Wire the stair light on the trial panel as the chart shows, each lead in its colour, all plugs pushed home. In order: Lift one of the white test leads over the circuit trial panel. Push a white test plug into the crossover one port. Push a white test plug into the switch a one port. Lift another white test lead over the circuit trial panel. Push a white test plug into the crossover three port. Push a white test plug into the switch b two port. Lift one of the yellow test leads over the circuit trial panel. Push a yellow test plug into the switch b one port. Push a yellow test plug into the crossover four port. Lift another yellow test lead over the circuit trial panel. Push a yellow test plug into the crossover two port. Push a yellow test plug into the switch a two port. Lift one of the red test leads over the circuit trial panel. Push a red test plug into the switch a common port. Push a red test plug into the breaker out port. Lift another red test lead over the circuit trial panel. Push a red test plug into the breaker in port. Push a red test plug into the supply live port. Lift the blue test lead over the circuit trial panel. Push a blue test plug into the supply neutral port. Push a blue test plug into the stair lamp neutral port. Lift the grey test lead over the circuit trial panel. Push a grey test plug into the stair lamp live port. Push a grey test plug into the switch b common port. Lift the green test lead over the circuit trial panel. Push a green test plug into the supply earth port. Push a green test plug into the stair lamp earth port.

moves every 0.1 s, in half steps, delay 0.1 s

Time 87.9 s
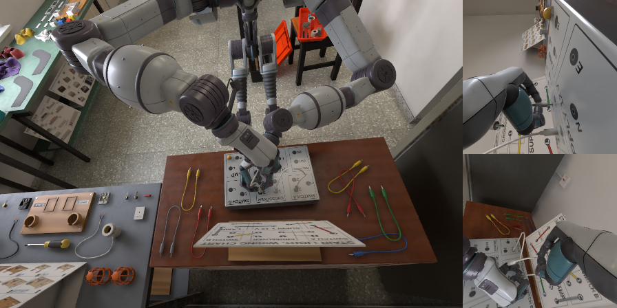C560 R496636310500600499578499437000t524549634i528565636m509556578e379579386 L494677306516549414594519528000t522458633i528433635m509445579e611666412

hold
L502504498504498502500
L502508496506498502500
L500508496508500502500
L502510496508500504500
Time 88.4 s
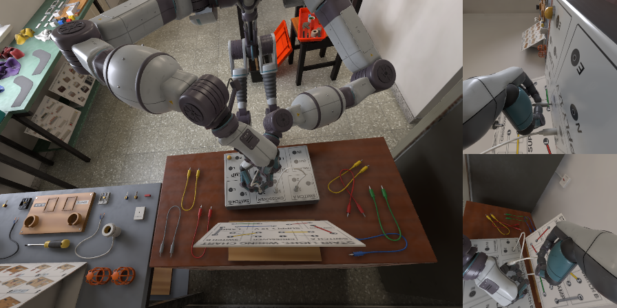C560 R496636310500600499578499437000t524549634i528565636m509556578e379579386 L494678306516550415594519529000t522458633i528433635m509445579e611666411

L504514496506494506500
L502520498502488506500
L500518500500478504500e466538511
L502518500498474502500
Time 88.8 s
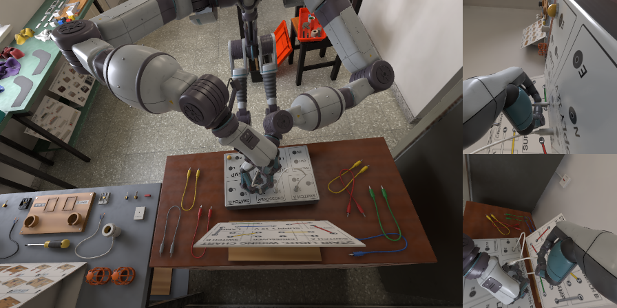C560 R496636310500600499578499437000t524549634i528565636m509556578e379579386 L495679305517554418592522533000t521457633i528433635m509445579e609668412

L502518498498488502500
L504520498498508500500t506484492m500499500
L506518498500520500500
L506516500500522500500
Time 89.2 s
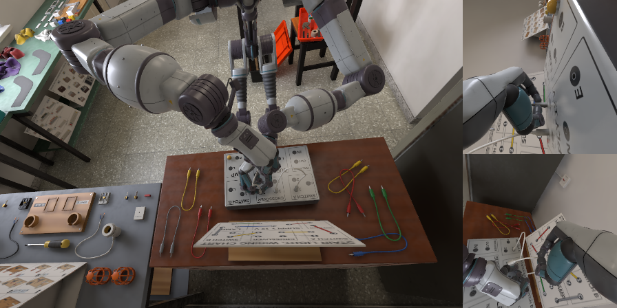C560 R496636310501600499578499437000t524549634i528565636m509556578e379579386 L495681305522554419589524540000t521457633i528433635m509445579e606672413

L504516498500516500500
hold
hold
hold
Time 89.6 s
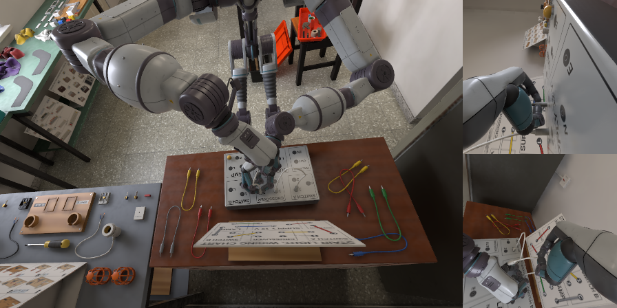C560 R496636310500600499578499437000t524549634i528565636m509556578e379579386 L495681306513553416592524530000t521457632i527432635m509444579e611668413

L502506500t505488495i502512494
L500500502500498500500t502496498i501504498
L500498502t500501500i500501500
L500496506i500500499
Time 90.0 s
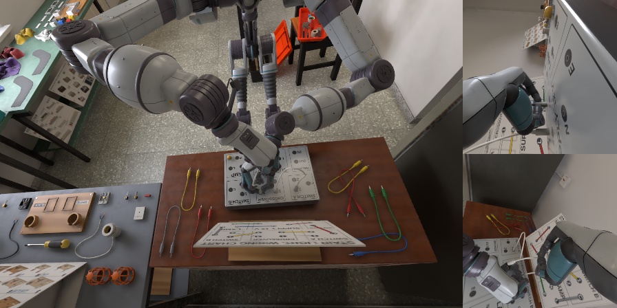C560 R496636310500600499578499437000t524549634i528565636m509556578e379579386 L495681306514554417592524530000t522457633i527432635m509444579e611668413

L498488522t500501500i500500499
R500500500 L495478544i500500499
R494500502 L490464568t500503499i500498499e516496510
R488502502 L490452580500502498500t501506500i499491500m500501505e518492506
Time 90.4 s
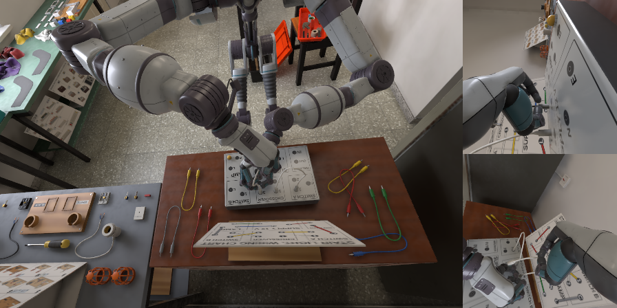C560 R496636310501600499578499437000t524549634i528565636m509556578e379578386 L494678310514553417592524531001t521459633i527431635m509444579e612669414

R480502502 L492450588504504494500t502510502i499488500m500500507e518484500
R472504503 L496460592508504490500t502511503i498487501m500500507e518480496
R464504503 L500462594510506486500t502510501i499489500m500500507e518470488
R460506503 L502462590512508482500t501509502i499490500m500501506e516462478
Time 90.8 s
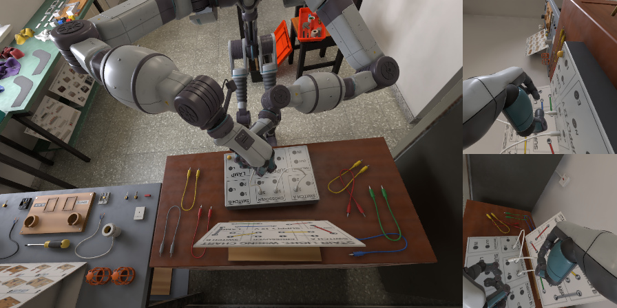C560 R492636310500600499578499437000t524549634i528565636m509556578e376579388 L493669328514555417594520529016t523469634i526419635m509444585e616666415

R462506503 L502452576516510478500t500505500m500501505
R468502501 L505446554519512474500t500502498
R478504502 L508442522521514472500t500499498
R484504500 L510444490521514472500m500500501
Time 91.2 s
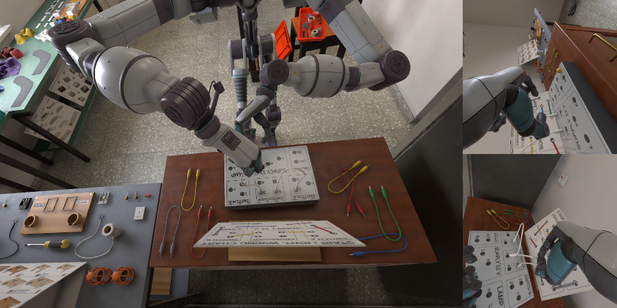C560 R485637311501600499578499437000t524549634i528565636m509556578e371581392 L493660344516560422597504523028t524476634i525409635m509446592e618656409

R492502500 L511446450521512474500
L510452426518510478500
L506462428514508484500
L503476446510506490500
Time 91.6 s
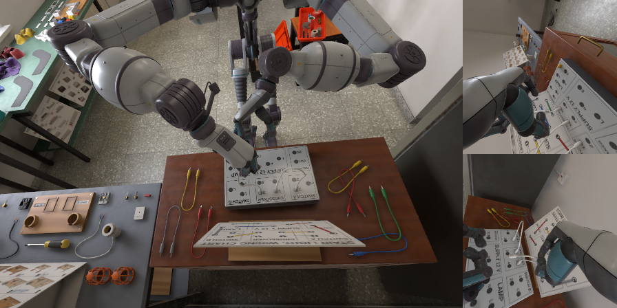C560 R483638311501600499578499437000t524549634i528565636m509556578e369581393 L496650337521566428598484513027t524475633i525409635m509446593e616639397

L503488472
L502494490
hold
hold
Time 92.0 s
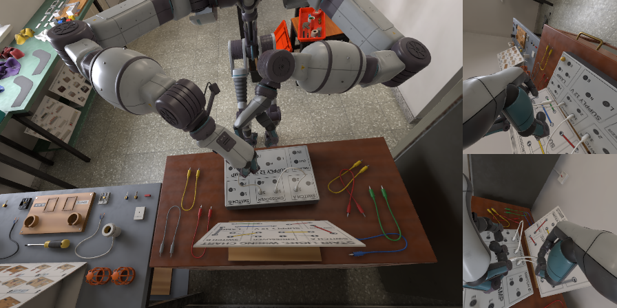C560 R483638311500600499578499437000t524549634i528565636m509556578e369581393 L496647330522568430597479510027t524475633i525409635m509446593e614635393

hold
hold
R498500500
hold
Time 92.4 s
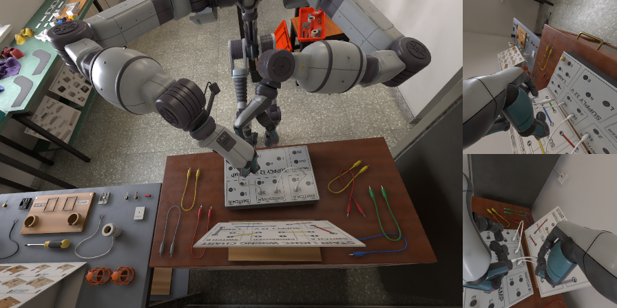C560 R483638311500600499578499437000t524549634i528565636m509556578e369581393 L496647330521568430597479510027t524475633i525409635m509446593e614635393

L500500500500500498500
hold
hold
L482524484502500498500t501498500i500502500
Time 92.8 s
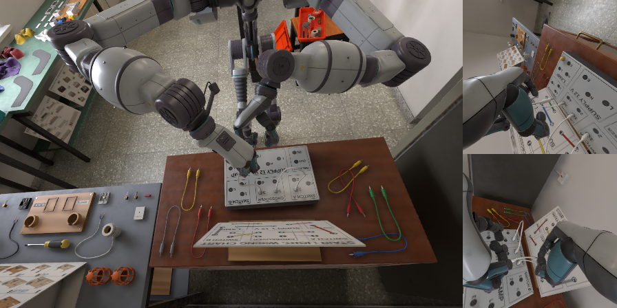C560 R482638311500600499578499437000t524549634i528565636m509556578e369581393 L497647330522568430597479510027t524475633i525409635m509446593e614634393

L469548465504500496500t500495500i500505500
L473554447506502494500t500495500e468510483
L487542442t500496500i500505500e478500488
R500500500 L497522460i501505500
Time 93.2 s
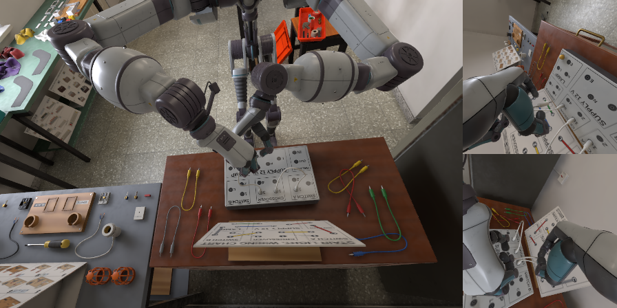C560 R482638311500600499578499437000t524549634i528565636m509556578e369581393 L492654324524570432597476509021t524471633i525413635m509446593e608636391

L500508486500500500500t500498500i501505500
Lt500498500i501505500
Lt500497500i500505500
Lt500497500i500505500
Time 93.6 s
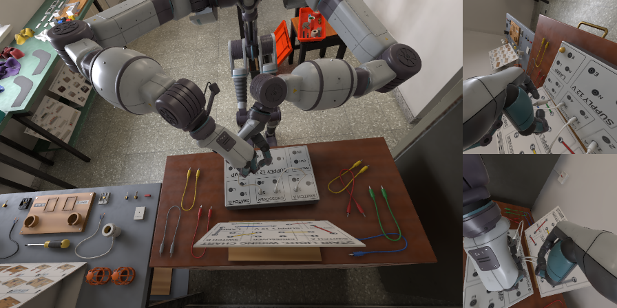C560 R483638311500600499578499437000t524549634i528565636m509556578e369581393 L492657319524570433596475509015t524468633i526419635m509446593e607636390

Lt500496500i500505500
Lt500496500i501505500
Lt500496500i501505500
Lt500497500i501505500
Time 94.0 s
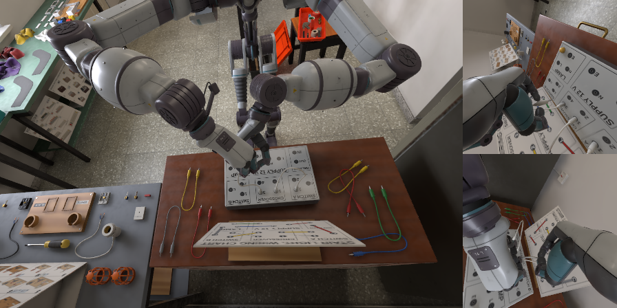C560 R482638311500600499578499437000t524549634i528565636m509556578e369581393 L492657319524570433597475508008t524464634i527425635m509446593e607636390

Lt500497499i500505500
Lt500496499i500505500
Lt500495500i501505500
Lt500498499i500502499
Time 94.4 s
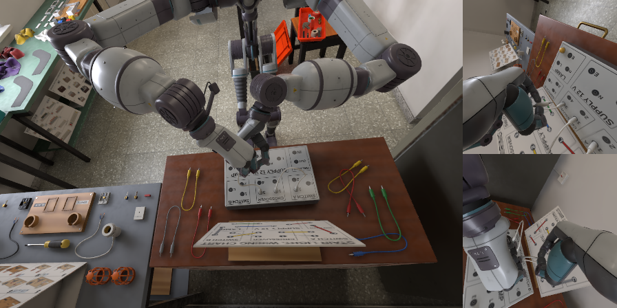C560 R482638311500600499578499437000t524549634i528565636m509556578e369581393 L492657319524570432597475508001t524460633i527431636m509446593e607636390

Lt501491496i502508495m500500497
Lt502486493i503514491m500501496
Lt502483492i503516490m500501496
Li503515491m500500496
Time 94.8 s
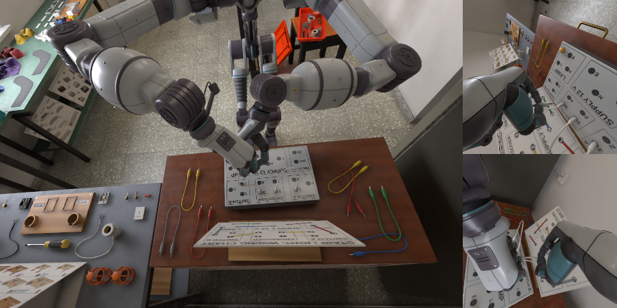C560 R482638311500600499578499437000t524549634i528565636m509556578e369581393 L492657319524570432597475508000t524458633i527433635m509446590e607636390

Lm500500496
Lt501487494i502512493m500500496
Lt501492496i501509495m500500496
Lt500495498i500506497m500500498
